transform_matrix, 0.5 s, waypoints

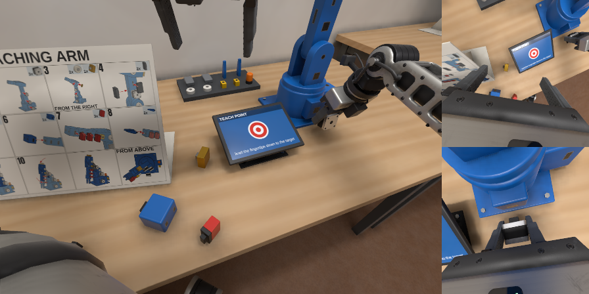R 656 -40 53, 29 28 -91, 70 -71 0, 42. L 410 192 291, 31 3 -95, 13 -99 1, 110. Base. Head 25 45. Camera 114 34 394, 64 30 -71, 42 -91 0
right matrix: 0.652 0.701 0.290 0.656 0.641 -0.713 0.284 -0.040 0.406 0.000 -0.914 0.053; gripper: 0.042
left matrix: 0.941 0.127 0.314 0.410 0.123 -0.992 0.034 0.192 0.315 0.007 -0.949 0.291; gripper: 0.110
base: 0.000 0.000 0.000
head: 0.438 0.786

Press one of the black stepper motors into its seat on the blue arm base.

right matrix: 0.586 0.707 0.396 0.650 0.590 -0.708 0.389 -0.049 0.555 0.005 -0.832 0.027; gripper: 0.030
left matrix: 0.941 0.127 0.314 0.410 0.123 -0.992 0.034 0.192 0.316 0.006 -0.949 0.291
base: 0.000 0.000 0.001
